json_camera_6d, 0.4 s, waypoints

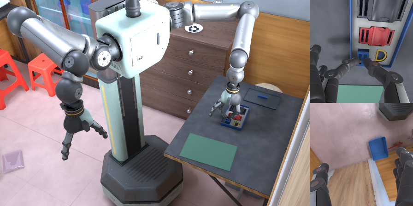R -240 136 1119, 4 74 67, 71 -49 51, 126, tips 0 -75 145, 23 74 147, 0 74 147, -23 74 147. L 353 62 1601, -1 80 59, 90 27 -35, 6, tips 0 13 145, 23 -82 143, 0 -11 147, -23 -78 145. Base. Camera 1972, -4 -75 -66
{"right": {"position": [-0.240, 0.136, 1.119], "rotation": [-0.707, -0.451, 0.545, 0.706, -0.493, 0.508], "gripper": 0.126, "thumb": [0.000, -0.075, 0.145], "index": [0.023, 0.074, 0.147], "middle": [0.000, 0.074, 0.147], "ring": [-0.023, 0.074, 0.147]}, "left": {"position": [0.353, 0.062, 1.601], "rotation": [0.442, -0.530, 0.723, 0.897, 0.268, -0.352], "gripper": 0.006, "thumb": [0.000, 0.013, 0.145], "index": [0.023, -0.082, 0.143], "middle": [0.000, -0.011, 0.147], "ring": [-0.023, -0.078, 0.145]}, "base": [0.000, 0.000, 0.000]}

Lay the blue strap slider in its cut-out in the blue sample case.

{"right": {"position": [-0.240, 0.136, 1.118], "rotation": [-0.707, -0.450, 0.546, 0.706, -0.493, 0.508], "gripper": 0.126, "thumb": [0.000, -0.075, 0.145], "index": [0.023, 0.074, 0.147], "middle": [0.000, 0.074, 0.147], "ring": [-0.023, 0.074, 0.147]}, "left": {"position": [0.353, 0.065, 1.601], "rotation": [0.444, -0.532, 0.721, 0.896, 0.271, -0.352], "gripper": 0.000, "thumb": [0.000, -0.001, 0.139], "index": [0.023, -0.079, 0.145], "middle": [0.000, 0.009, 0.137], "ring": [-0.023, -0.078, 0.145]}, "base": [0.000, 0.000, 0.000]}
